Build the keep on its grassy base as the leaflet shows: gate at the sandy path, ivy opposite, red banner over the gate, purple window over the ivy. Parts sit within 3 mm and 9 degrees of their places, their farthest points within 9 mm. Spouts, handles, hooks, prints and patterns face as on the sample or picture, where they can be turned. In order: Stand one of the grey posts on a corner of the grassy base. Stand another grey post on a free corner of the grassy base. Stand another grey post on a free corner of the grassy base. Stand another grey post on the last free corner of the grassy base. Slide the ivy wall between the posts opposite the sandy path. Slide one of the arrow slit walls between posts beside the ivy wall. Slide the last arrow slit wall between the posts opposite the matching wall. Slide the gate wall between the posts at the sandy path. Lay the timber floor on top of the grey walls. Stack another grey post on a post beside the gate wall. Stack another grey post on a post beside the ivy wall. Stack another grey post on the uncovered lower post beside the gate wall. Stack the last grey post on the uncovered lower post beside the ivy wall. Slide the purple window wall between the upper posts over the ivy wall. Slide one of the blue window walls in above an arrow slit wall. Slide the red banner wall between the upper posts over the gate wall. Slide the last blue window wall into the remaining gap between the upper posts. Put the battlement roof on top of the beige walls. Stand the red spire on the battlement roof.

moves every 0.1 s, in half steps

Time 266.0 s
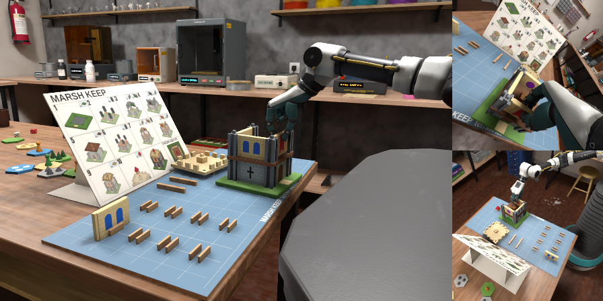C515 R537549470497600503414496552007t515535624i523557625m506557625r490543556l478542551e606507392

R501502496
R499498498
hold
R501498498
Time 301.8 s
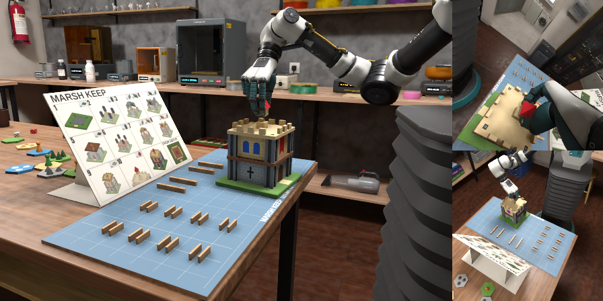C515 R526533477501600499448499414020t514528624i524562626m507564625r490543556l478542551e606515481

hold
R501498496497510503500
R501500496493516504500
R501500496493512502500
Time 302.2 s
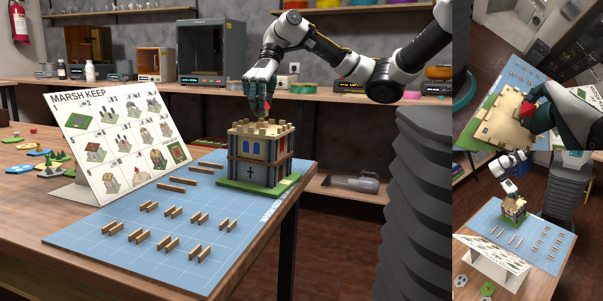C515 R526533477499600495442496418020t514528624i524562626m507564625r490543556l478542551e609513482

R501500496
hold
R501502498t504522493i498487495
R501504498
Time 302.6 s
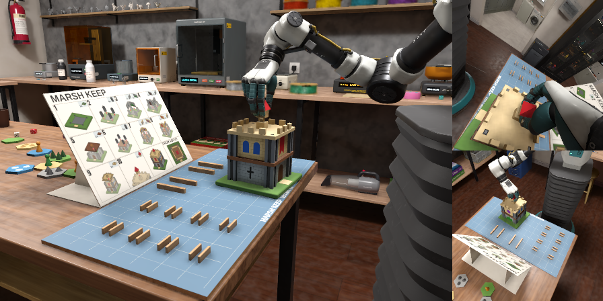C515 R526534477499600495442495419020t515528624i524562626m507564625r490543556l478542551e610513482

R501506498
R501510498
R501514496
R503510497
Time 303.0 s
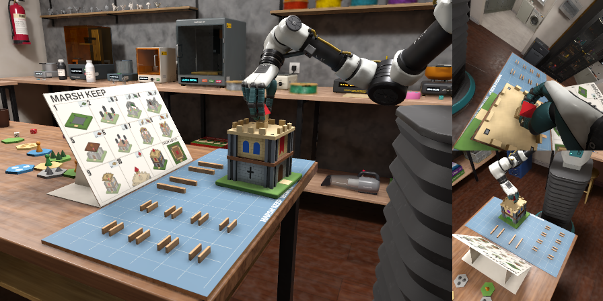C515 R526537476499600495442495419020t515528624i524562625m507563625r490543556l478542551e610515481

R502502499
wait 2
R502506499
R502510499
R502510499
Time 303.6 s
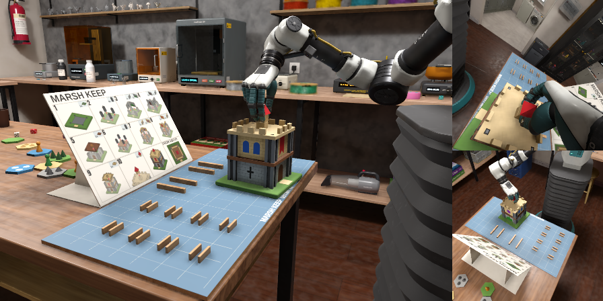C515 R526537477498600495442495419019t515528624i524562625m507563625r490543556l478542551e611515481

R502512499
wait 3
R502506499t502511497i498493498m499495498
R502502499t500499500i500499500m500499500
R501498498t500498500i500502500m500502500
R501496498t500496500i500504500m500504500
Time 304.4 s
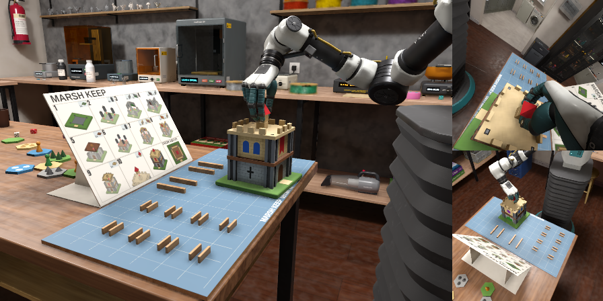C515 R526537477499600495442495419023t515526624i524563626m507565625r490543556l478542551e611515481

R501496498t500490500i500513500m500510500r500499502l500499501
Rt500478500i500525499m500523500r500496503l501498505
R501494496t500476500i500527499m500525500r500499505l500499503
Ri499518500m500519500r500499504l501498505
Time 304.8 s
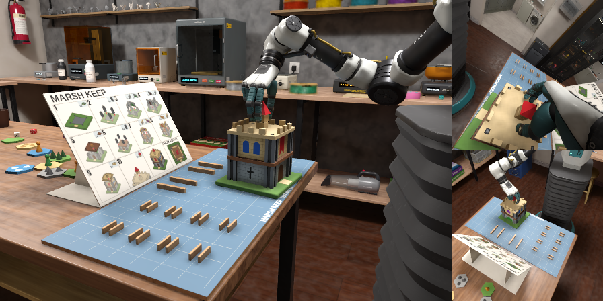C515 R526537477499600495442495419063t515507624i524586625m507586625r490540559l478540554e611515481

Rr500500506l500499504
R501494498r500499505
R501488498r500500504l500500502
R501478498l500500502
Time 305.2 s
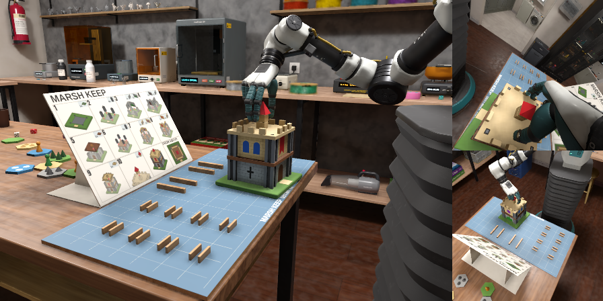C515 R526536477499600495442495419080t515499624i523594626m507594625r490540565l478539558e611514482

R501462498
R501444498
R503426503l501500500
R507416512
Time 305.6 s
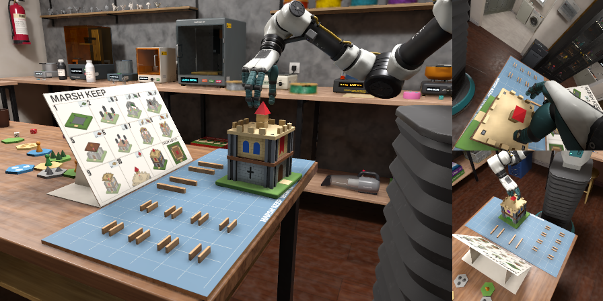C515 R526525477499600495442495419080t515499624i523594626m507594625r490541566l478539560e609509485

R514422538
R523440563
R529458579
R531470584
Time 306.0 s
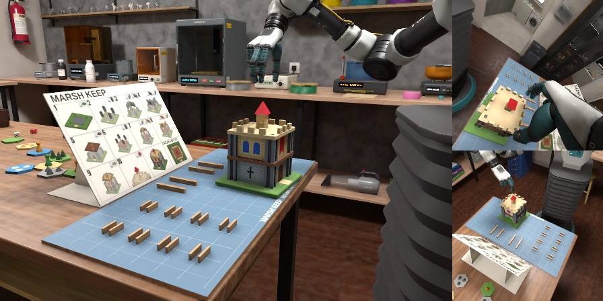C515 R530512490499600495442495419080t515499624i523594626m507594625r490541566l479539559e611498491

R531480584
R527486577
R524490561
R517494541
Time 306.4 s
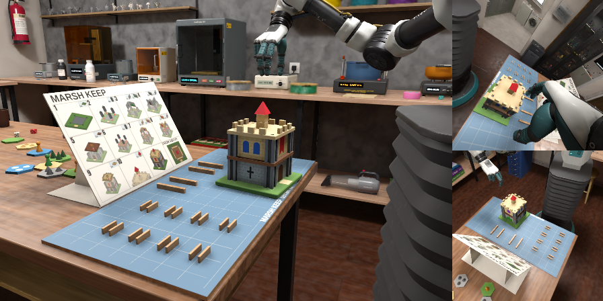C515 R536509507499600494442495419080t515499624i523594626m507594625r490541566l479539559e611492494

R508496521
hold
hold
hold
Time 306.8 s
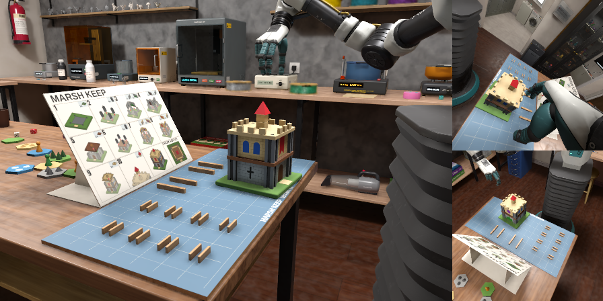C515 R537509510499600495442495419080t515499624i523594626m507594625r490541566l479539559e610491494

hold
hold
hold
hold
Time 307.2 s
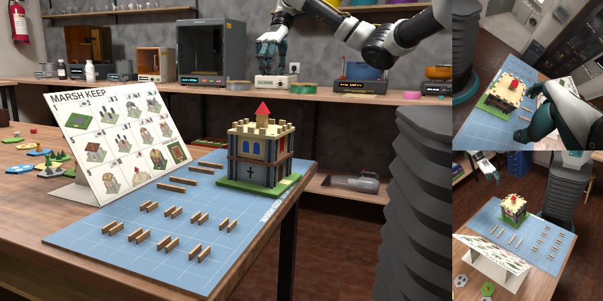C515 R537509510499600495442495419080t515499624i523594626m507594625r490541566l479539559e610491494

hold
hold
hold
hold
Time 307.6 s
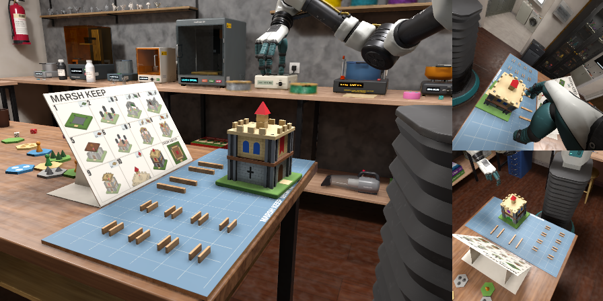C515 R537509510499600495442495419080t515499624i523594626m507594625r490541566l479539559e610491494

done
